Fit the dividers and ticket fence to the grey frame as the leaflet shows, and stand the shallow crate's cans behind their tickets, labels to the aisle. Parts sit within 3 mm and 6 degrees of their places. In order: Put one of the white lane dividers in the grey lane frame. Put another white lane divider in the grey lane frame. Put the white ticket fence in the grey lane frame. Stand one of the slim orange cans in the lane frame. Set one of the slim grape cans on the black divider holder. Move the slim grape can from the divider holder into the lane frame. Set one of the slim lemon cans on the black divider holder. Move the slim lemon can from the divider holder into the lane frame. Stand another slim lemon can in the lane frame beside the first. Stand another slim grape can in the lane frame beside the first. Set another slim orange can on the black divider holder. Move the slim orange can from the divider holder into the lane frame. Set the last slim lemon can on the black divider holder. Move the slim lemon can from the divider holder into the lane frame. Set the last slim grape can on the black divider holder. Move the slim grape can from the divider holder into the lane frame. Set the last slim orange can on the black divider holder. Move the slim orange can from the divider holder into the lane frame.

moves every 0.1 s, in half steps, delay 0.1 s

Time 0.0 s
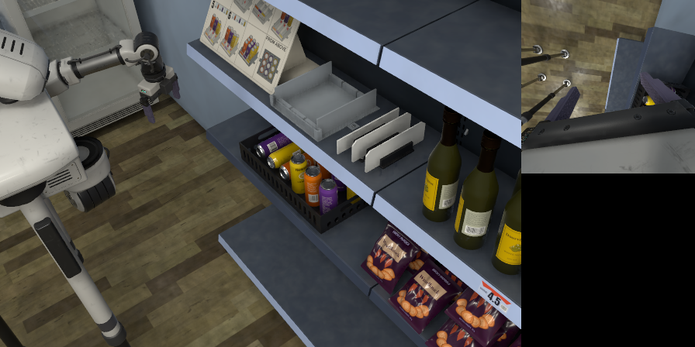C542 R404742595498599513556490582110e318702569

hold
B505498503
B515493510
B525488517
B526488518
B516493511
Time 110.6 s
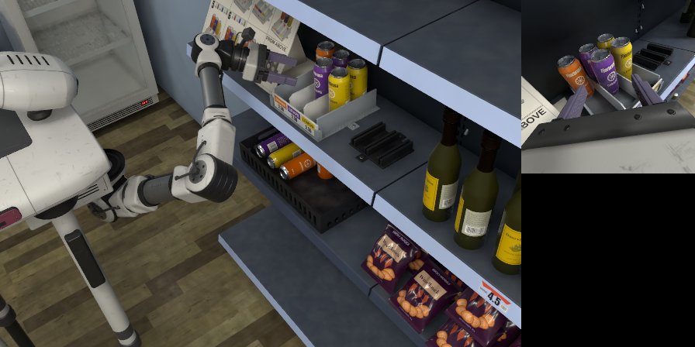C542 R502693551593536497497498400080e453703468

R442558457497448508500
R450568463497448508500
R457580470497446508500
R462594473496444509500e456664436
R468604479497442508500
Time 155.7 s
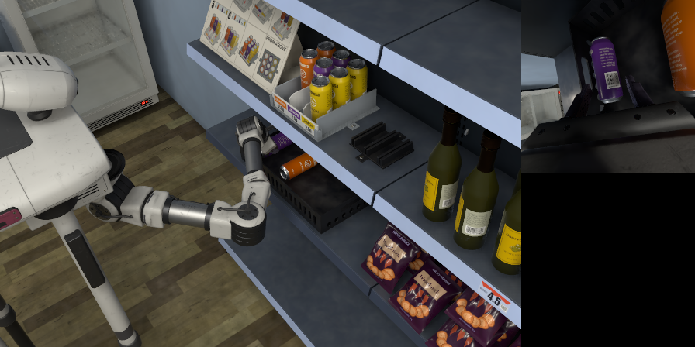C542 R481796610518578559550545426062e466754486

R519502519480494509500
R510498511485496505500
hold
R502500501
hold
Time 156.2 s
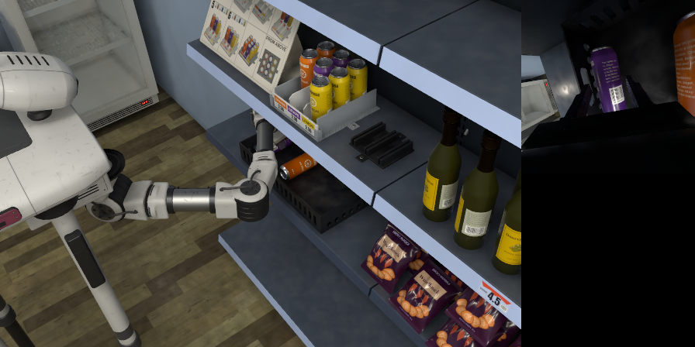C542 R485798615509588548551537422062e469749498

hold
R501508506
R502516508
R502522511
R502520511
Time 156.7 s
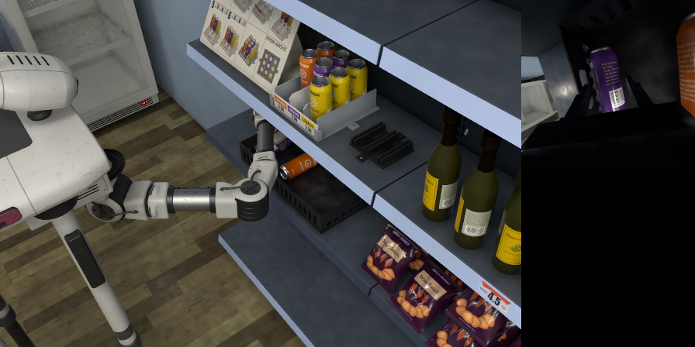C542 R485800616509588548551537422062e469750499

R502518511
R502516508500502500460
R501510506500500500460
R501504503500500500460
R500500500500500500460
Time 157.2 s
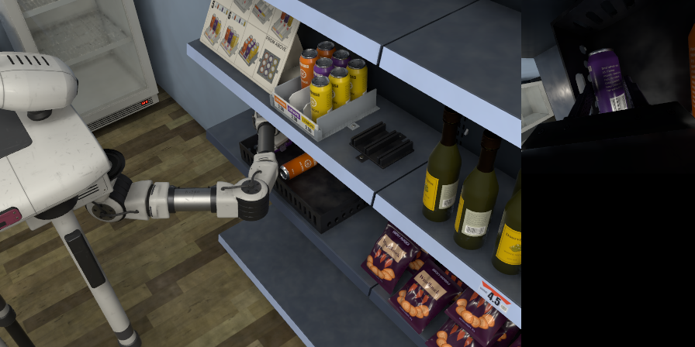C542 R486804619509587548550537422053e468752502

R501500498500500500490
R505498492500500500490
R511496483500500500490
R513498480
R512500482500500500516
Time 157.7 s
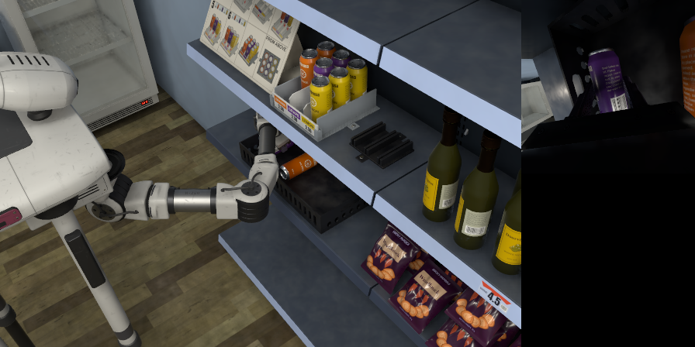C542 R487804616509588548550537422052e468752500

R508502488
hold
hold
hold
hold
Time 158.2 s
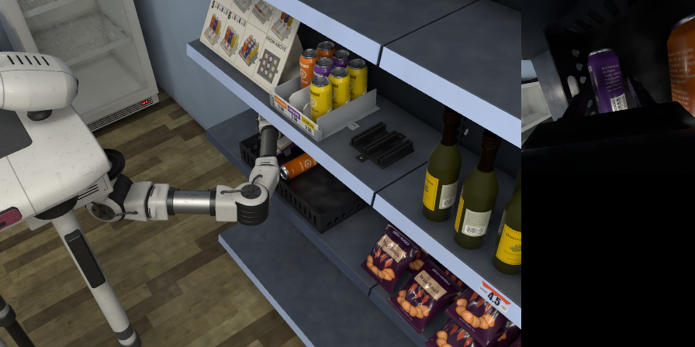C542 R489804614509587548550537422068e468752498

R500500500498500499500
R500502500492500495500
R502504501483500489500
R502504504473500483500
R503506502466500478500
